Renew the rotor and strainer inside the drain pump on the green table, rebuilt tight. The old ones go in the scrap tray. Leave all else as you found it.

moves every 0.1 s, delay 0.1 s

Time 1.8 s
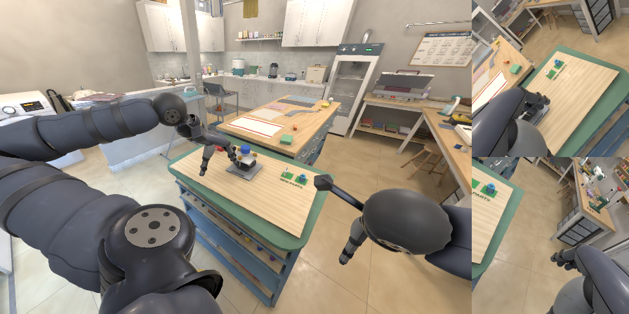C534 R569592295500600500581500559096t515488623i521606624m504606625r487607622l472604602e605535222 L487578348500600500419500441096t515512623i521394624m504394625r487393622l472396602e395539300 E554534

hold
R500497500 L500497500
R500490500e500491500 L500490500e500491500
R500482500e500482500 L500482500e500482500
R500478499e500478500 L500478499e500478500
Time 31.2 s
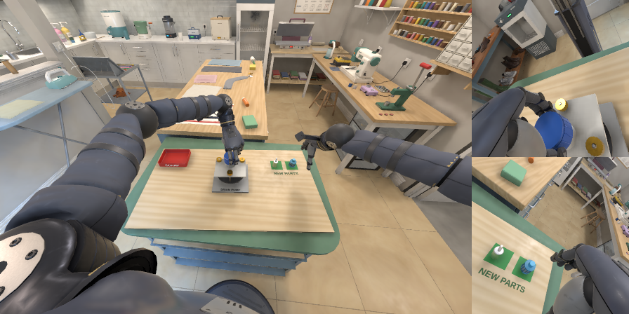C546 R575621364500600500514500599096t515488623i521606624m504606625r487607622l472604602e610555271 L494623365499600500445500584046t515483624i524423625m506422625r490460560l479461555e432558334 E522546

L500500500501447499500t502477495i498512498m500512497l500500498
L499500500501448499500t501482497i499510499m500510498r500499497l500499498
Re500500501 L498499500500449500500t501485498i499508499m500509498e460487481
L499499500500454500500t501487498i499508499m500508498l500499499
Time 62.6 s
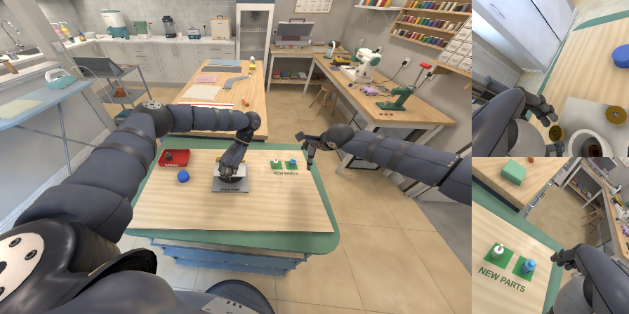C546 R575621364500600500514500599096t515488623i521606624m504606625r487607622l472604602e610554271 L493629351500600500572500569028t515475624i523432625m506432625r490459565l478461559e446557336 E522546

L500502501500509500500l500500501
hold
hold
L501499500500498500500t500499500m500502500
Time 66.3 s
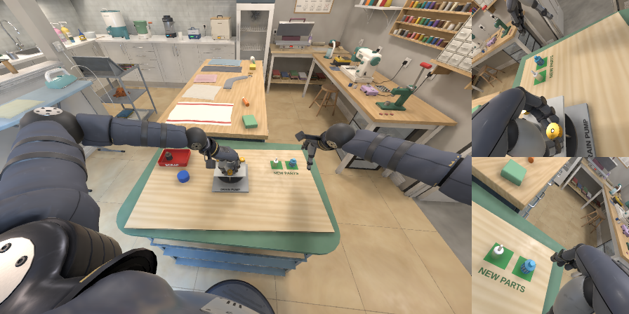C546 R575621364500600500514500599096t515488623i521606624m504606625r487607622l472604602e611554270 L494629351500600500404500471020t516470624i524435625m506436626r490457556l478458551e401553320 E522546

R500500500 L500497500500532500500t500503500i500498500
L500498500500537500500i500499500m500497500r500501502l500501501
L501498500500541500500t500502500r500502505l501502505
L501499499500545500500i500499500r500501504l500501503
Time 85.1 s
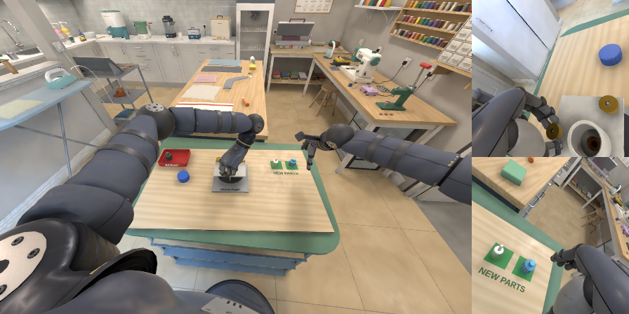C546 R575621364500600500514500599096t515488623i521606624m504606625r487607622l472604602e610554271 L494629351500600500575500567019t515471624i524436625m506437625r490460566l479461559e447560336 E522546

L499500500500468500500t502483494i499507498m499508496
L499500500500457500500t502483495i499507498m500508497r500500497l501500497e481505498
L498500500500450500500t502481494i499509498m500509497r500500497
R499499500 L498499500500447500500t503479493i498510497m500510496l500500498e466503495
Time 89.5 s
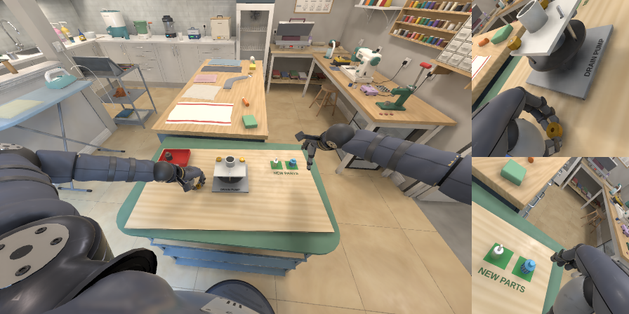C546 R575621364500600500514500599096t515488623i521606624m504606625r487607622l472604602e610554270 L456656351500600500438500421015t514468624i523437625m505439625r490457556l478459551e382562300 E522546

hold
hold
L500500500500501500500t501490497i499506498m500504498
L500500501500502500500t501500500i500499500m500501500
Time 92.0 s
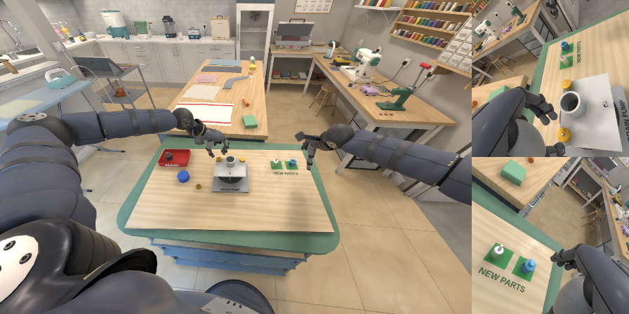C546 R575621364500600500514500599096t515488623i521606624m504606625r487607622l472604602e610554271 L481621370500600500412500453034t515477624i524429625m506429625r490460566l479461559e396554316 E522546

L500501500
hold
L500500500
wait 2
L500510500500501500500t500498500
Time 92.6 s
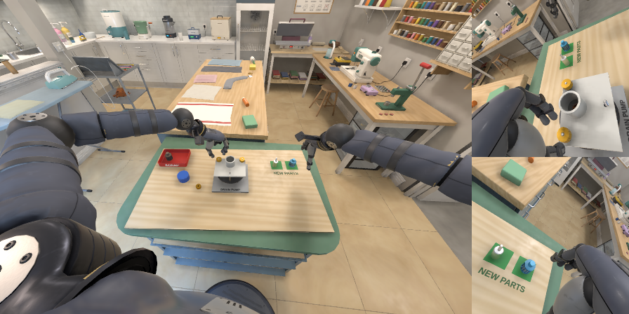C546 R575621364500600500514500599096t515488623i521606624m504606625r487607622l472604602e610554271 L481622370500600500412500453034t515477624i524429625m506429625r490460566l479461559e396554316 E522546

L500519500t501490498i500503500m500504499r500500499l500500499e504503504
L500519500t500498500i500500501m500501500r499500500l501500500e504503503
L501514500t501490498i499505500m500505499r500500498l500500499e502502502
L500508499t499504501i500501500m500500501r500500501l500500501
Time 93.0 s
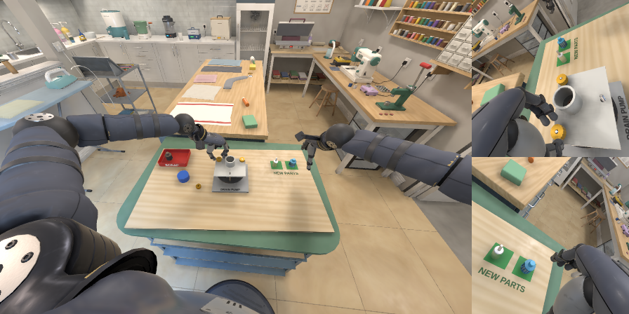C546 R575621364500600500514500599096t515488623i521606624m504606625r487607622l472604602e610554270 L481628370500600500412500453027t516472623i524430625m506431625r490460565l479461559e397556317 E522546

L500502499t500495499i500504499m500503499r500500499l500500499
Lt499506501i501499500m500499501r500500501l500500501
Lt500504501
Lt500504501i500502501m500502501
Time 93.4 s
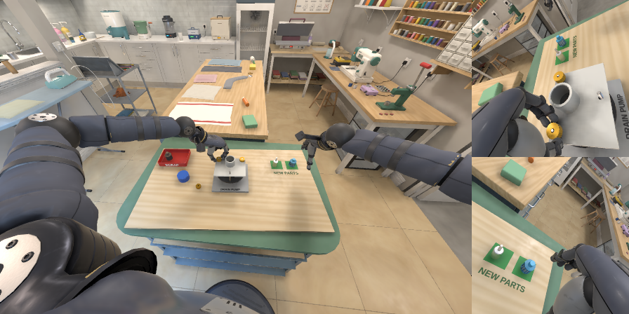C546 R575620364500600500514500599096t515488623i521606624m504606625r487607622l472604602e610554271 L481629370500600500412500453025t515472624i524433625m506432625r490460565l478461559e397555317 E522546

L500500500500499500500i500504500m500505500
L499500500500498500500i500505500m500505500
L499499499500498500500t500497500i500501500m500501500
L500499499500497500500t501489498i499504499m500503499r500500499l501500499
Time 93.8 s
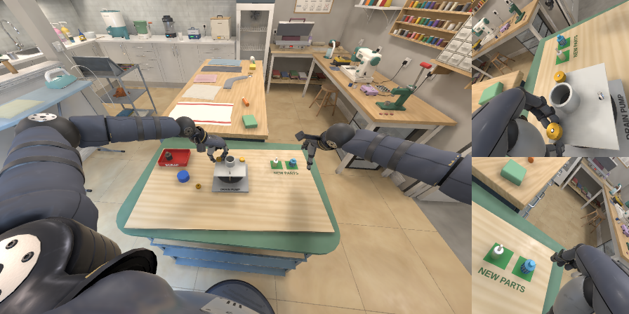C546 R575621364500600500514500599096t515488623i521606624m504606625r487607622l472604602e610554270 L481629370500600500412500452024t515475624i524436625m506436626r490460566l478461560e397555317 E522546

L500500500500497500500t501480494i498509497m500508496r500500497l501500497
L500500500500496500500t502476492i498512496m499511495
R499500500 L499500499500486500500r500500497
L499500499500476500500i499513496m499511496r500500497l501500498
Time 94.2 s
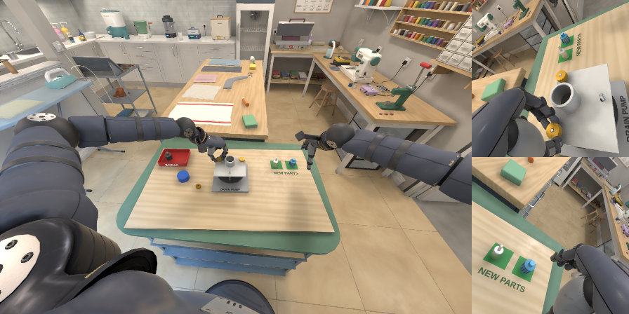C546 R575621364500600500514500599096t515488623i521606624m504606625r487607622l472604602e610554271 L481630370500600499416500445016t516468623i523437625m506437624r490460563l479461557e397555317 E522546

L500500500500470501500t502480493i498513496m500511496l501500498
L500500500500466501500r500500497l500500498
L500500500500463500500r500500497l500500498
L499500500500458499500
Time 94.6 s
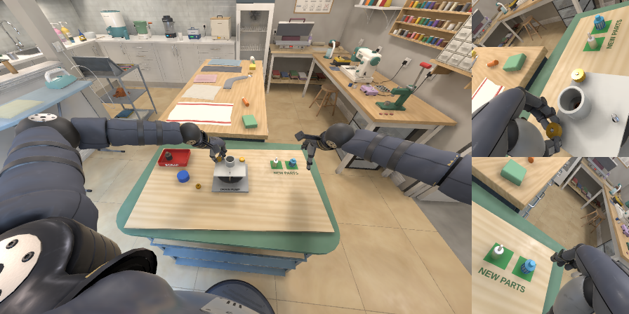C546 R575621364500600500514500599096t515488623i521606624m504606625r487607622l472604602e610554271 L481630370499600499450499413015t514467623i524437625m506437625r491460560l479461555e399557318 E522546

L499500500500451500500t504479492r500499498l500499498
L500500500500447500500
L499500501500446501500e541508523
L499500501500446501500r499499499l500499499
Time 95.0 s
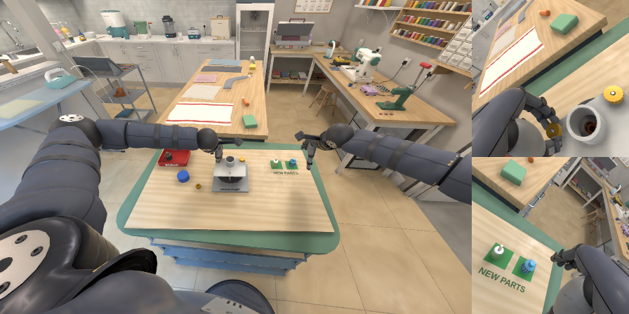C546 R575621364500600500514500599096t515488623i521606624m504606625r487607622l472604602e610554271 L481630370501600500521499402015t515468623i524438625m506438625r491459558l479460552e412561326 E522546

L499500500500446501500
L499500500500446501500e542510514
R500499499 L499500500499446500500m500509496r500499499l500499499e541502512
L499500500499446500500e540488511
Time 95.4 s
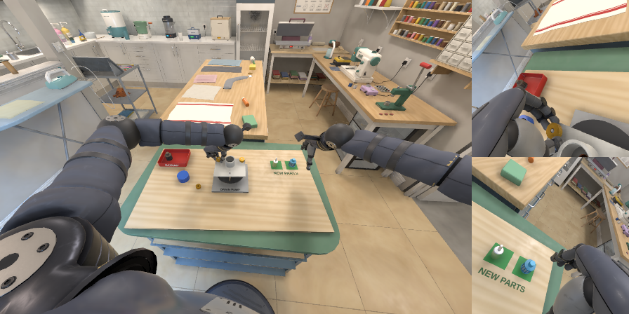C546 R575621364500600500514500599096t515488623i521606624m504606625r487607622l472604602e610554271 L481630370500600500586500448015t515468624i523438625m506438625r490459557l478459552e430565333 E522546

L499501500500447501500e538481509
L499500499500454501500t503480493i499510497m500508497r500499499e531481506
L499500499500463500500e521484503
R499500500 L499500500500478500500t503481494m500507497
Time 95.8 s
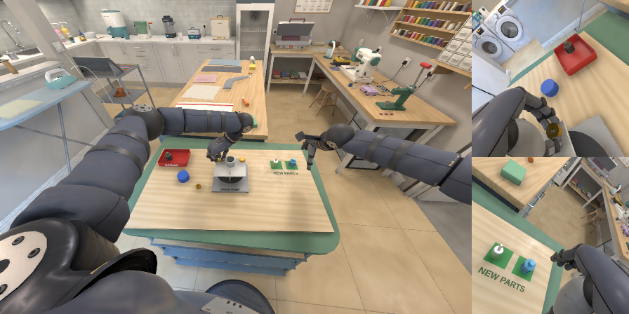C546 R575621364500600500514500599096t515488623i521606624m504606625r487607622l472604602e610555270 L481630370500600500598500519015t515468624i524438625m506438625r490457556l478458551e443557335 E522546

Lt503483494i498509497
Lt503484494i498508497m499507497
L499500499500500500500t503484495i498507498m499506498
Lt504482494i498508497m499507497
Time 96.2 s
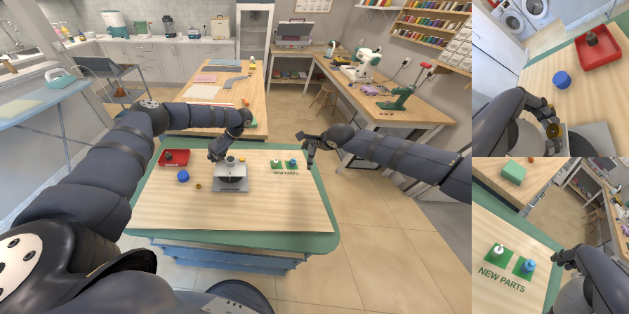C546 R575620364500600500514500599096t515488623i521606624m504606625r487607622l472604602e610554270 L481629370500600500595500532016t515469624i524439625m506438625r490457556l478458551e445556335 E522546

hold
L499497499500503500500t501492498i499504499m500503499e499493500
Re501500500 L498492499500507500500t499501500i501500500m500499500e497486500
L497490499500522500500t499502500i500498500m500498500e492480499
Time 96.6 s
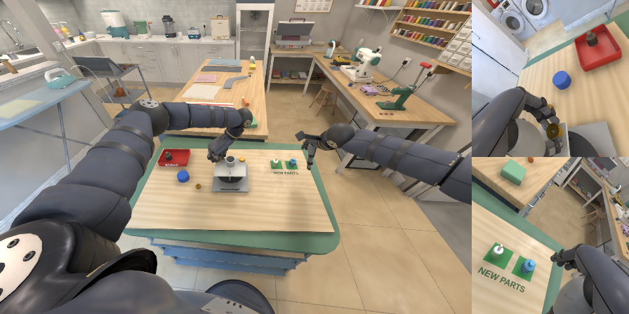C546 R575621364500600500514500599096t515488623i521606624m504606625r487607622l472604602e610554270 L481629370500600500595500531016t515469624i524438625m506438625r490457556l478458551e445555335 E522546

R499499499 L497491500500540500500t499502500i500497500m500496500e485478498
L498495499500549500500t500503500i500495500m500496500e477481496
R499499500 L500498500500551500500t500502500i500496500m500496500r500501502l500501501e472489495
L501501501500550500500t500502500i500497500r500502506l501502505
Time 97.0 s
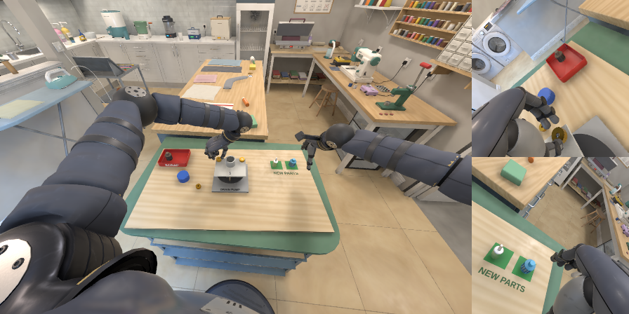C546 R575621364500600500514500599096t515488623i521606624m504606625r487607622l472604602e610554271 L480626370500600500595500470024t515473624i524435625m506434625r490457556l478458551e435547334 E522546

L501502501500550500500i500498500m501498500r500502506l500501503
L501503500500550500500r500503504l501502506e465492489
L501504498500550500500r500500504
L501503498500551500500
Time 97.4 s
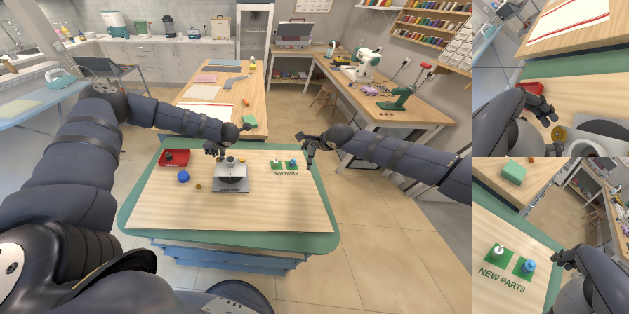C546 R575621364500600500514500599096t515488623i521606624m504606625r487607622l472604602e610555270 L480627370500600500556500417027t515474624i524432625m506432625r490460562l478460555e424544331 E522546

L500501499500551499500r500499503l500500502e452512478
R500500500 L499500500500550499500
L498500501500549500500
L500500501500543500500r500500501
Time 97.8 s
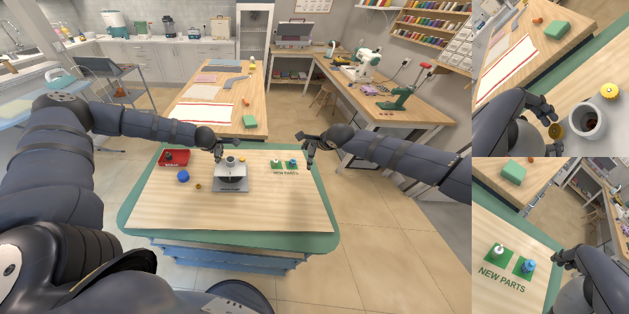C546 R575621364500600500514500599096t515488623i521606624m504606625r487607622l472604602e611554270 L481628370499600500473500404027t514474624i524432625m507432625r490460565l479461559e403547321 E522546

L500501501500534499500
L500502501500529499500e496491496
L500503501500527500500
L500502502500525500500e503499502
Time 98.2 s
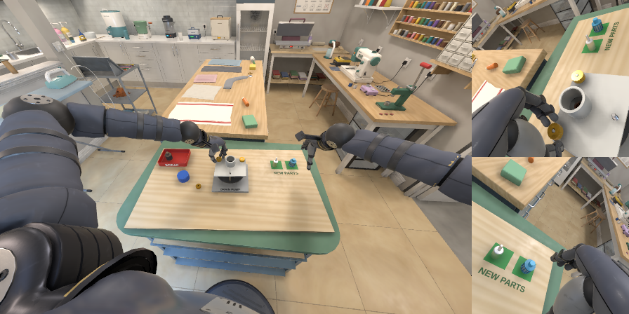C546 R575621364500600500514500599096t515488623i521606624m504606625r487607622l472604602e610554271 L481629370500600500429500430027t514474624i524432625m507432625r490460566l479461559e401544319 E522546

L499502502500523500500e496514499
L499502500500517500500
L499501499500508499500
hold
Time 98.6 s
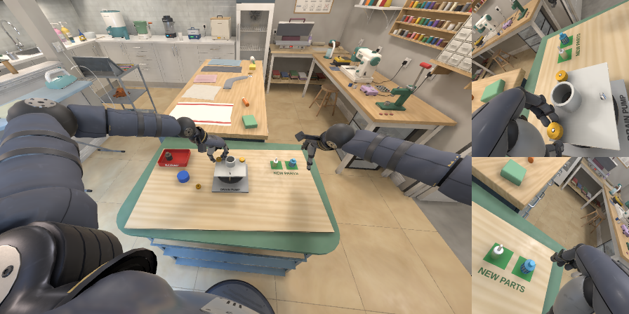C546 R575621364500600500514500599096t515488623i521606624m504606625r487607622l472604602e611555270 L481630370500600500412500453027t514474624i524432625m507432625r490460566l479461559e400549319 E522546

hold
hold
hold
Lt501496500i500504500m500504500
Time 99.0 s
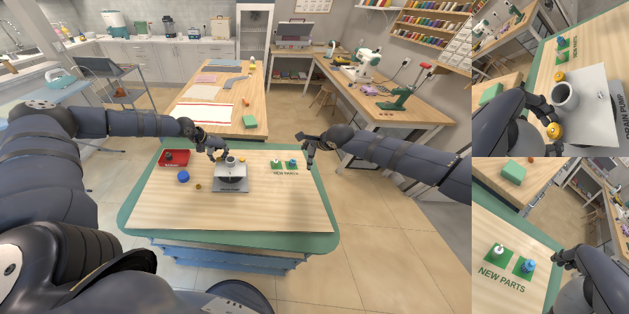C546 R575621364500600500514500599096t515488623i521606624m504606625r487607622l472604602e610555271 L481630370500600500412500453027t514474624i524432625m507432625r490460566l479461559e399549319 E522546

L500499499500498500500e497502498
L500499499500497500500i500504500e497505498
L500500499500497500500t500497500i500504500m500504500e497503498
L500500500500498500500t499500500i499500500m499500500
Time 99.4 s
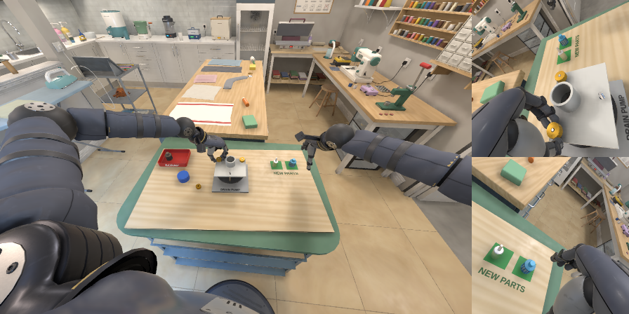C546 R575621364500600500514500599096t515488623i521606624m504606625r487607622l472604602e610554271 L481630370500600500413500451020t515471624i524435625m507435625r490460566l479461559e399550318 E522546

L500500500500496501500t501492498i499504499m499504499r500500499l500500499
L500501499500487501500t502483494i498508497m499508496r500500497l501500497e497504498
R499500500 L499500499500478500500t502484495m500507497
R499499500 L499500499500472500500i499508498m500507498r500500497e496509498
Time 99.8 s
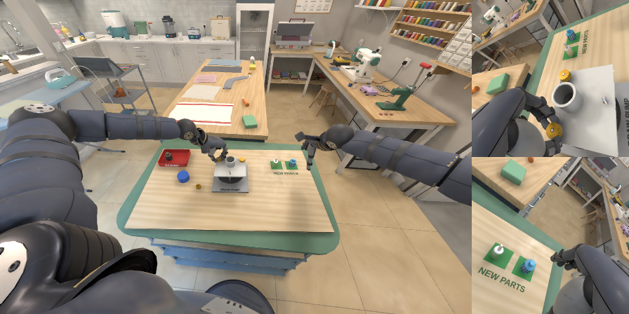C546 R575621364500600500514500599096t515488623i521606624m504606625r487607622l472604602e610555271 L481630370500600500424500435016t515467623i523436625m506437624r490460564l479461557e398551317 E522546

L500500500500469500500t502484495i499510497m500509497r500500497l500500498
L500500500500467500500t502482494i498511497m500510496l500500498
L500500500500462500500t502480492i498512496m500511495r500500497l500499498e513504510
L500500500500454500500t502479492r500500497l501499498
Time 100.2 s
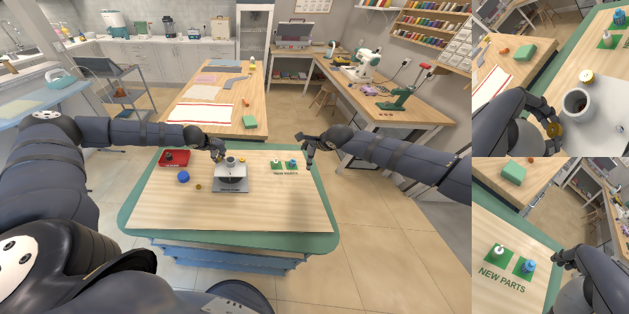C546 R575621364500600500514500599096t515488623i521606624m504606625r487607622l472604602e610555271 L481630370500600500465500406015t515467623i524437625m506437624r490460561l479461555e401555320 E522546

L500500500500448500500l500499498
L500500501500446500500r500499497l500499498e539505523
L500500501500446500500
L499499501500446501500e543505519
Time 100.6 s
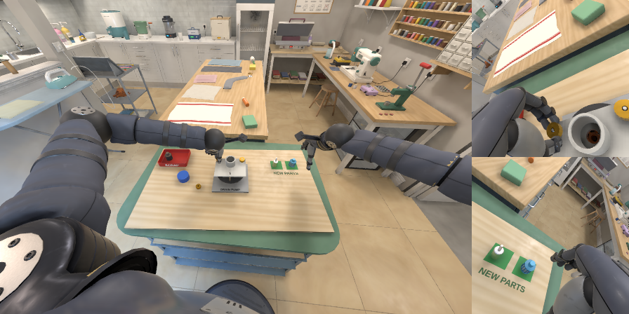C546 R575621364500600500514500599096t515488623i521606624m504606625r487607622l472604602e610555271 L481630370501600500542500409015t515468623i524438625m506438624r491459557l479459552e416557329 E522546

L499500501499446501500m499510496r499499499l500499499
R500500500 L500500501499446501500
L499500501499446500500e538508509
L498500500500446500500t503478492r500498499e534495507
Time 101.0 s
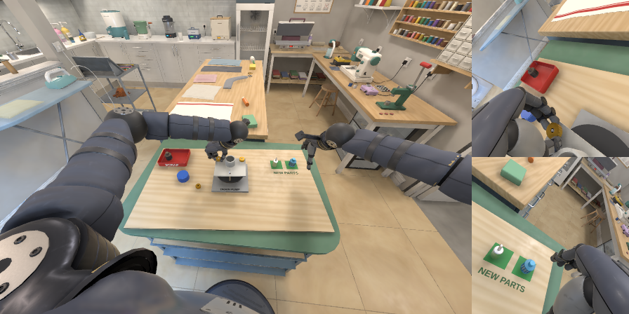C546 R575620364500600500514500599096t515488623i521606624m504606625r487607622l472604602e610554271 L481629370500600500591500459015t514468623i524438625m506438624r490458556l478458551e429560333 E522546

L499500500500450501500e534484506
Re499499500 L499500500499459501500e527483504
L498499500500471500500e516489502
L498499500500486499500
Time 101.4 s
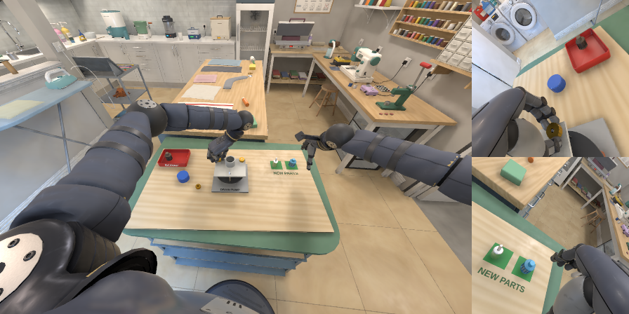C546 R575621364500600500514500599096t515488623i521606624m504606625r487607622l472604602e610554270 L481629370499600500596500529015t514468624i524438625m506438624r490457556l478458551e444555335 E522546

hold
hold
hold
Re500500501 L497496499500504500500t502487496i499506498m500505498e498492500
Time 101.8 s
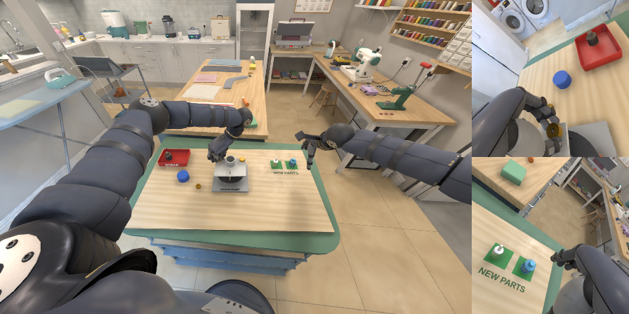C546 R575620364500600500514500599096t515488623i521606624m504606625r487607622l472604602e610554270 L481629370500600500595500532015t514468624i524438625m506438624r490457556l478458551e445555335 E522546

L496492499500510500500t500499500i500501500m500501500e497484500
L496490500500526500500t500501500i500499500m500498500e492479499
L497490500500542500500t500501499i500497500m500497500e483478497
L498494499500550500500t500502499i500495500m500495500e475486496
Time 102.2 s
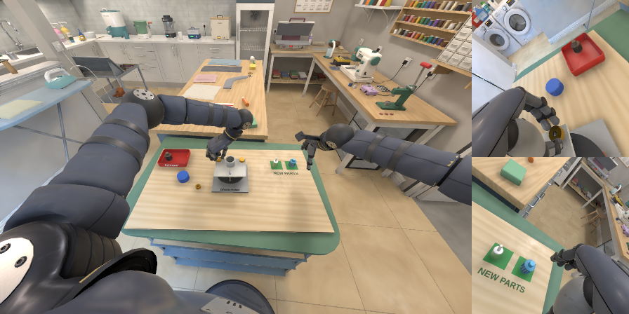C546 R575621364500600500514500599096t515488623i521606624m504606625r487607622l472604602e610554270 L480626370500600500600500496018t515470624i524437625m506437624r490457556l478458551e441548335 E522546

L500498500500551500500t500504500r500501502l500501501e472491495
L501502501500551500500i500497501m500497501r500502504l500502503
L502502502500551500500i500498501m500498501r500504505l501502506e467491491
L501504500500550500500t500501501i500498501r500502506
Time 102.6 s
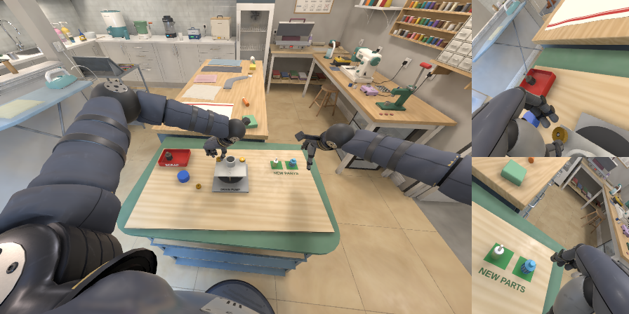C546 R575621364500600500514500599096t515488623i521606624m504606625r487607622l472604602e610554270 L480627371500600500568500427026t515474624i524433625m506433625r490459559l478460554e428544332 E522546

R501499499 L501504498500550499500i500499500r500500504l500500503
L501502498500550499500t500501500m501499500r500499503l500500502e452510481
L500501499500550500500r500500502l500500502
R499500500 L499501500500550500500r500500502e457512477
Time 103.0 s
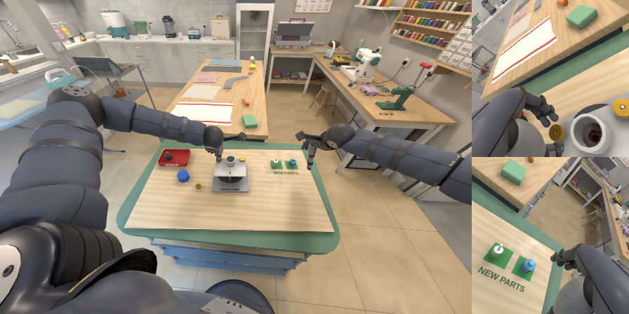C546 R576620364500600500514500599096t515488623i521606624m504606625r487607622l472604602e611554270 L481627370499600500498499400028t515475624i524432625m506432625r490460564l478460558e410546325 E522546

L499500501500549499500r500500502
L499501501500541499500l500501501
L499502501500533499500
L500502501500529499500
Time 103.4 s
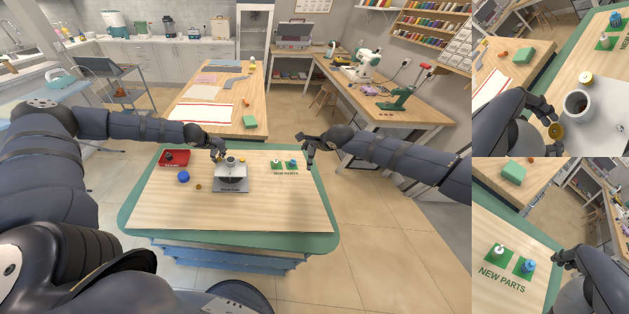C546 R575621364500600500514500599096t515488623i521606624m504606625r487607622l472604602e611555271 L481629370500600500439499421028t514475624i524432625m507432625r490460566l478461560e400548319 E522546

L500502501500527500500
L499502501500526500500
L499502501501523500500e499512500
L500502500501514500500
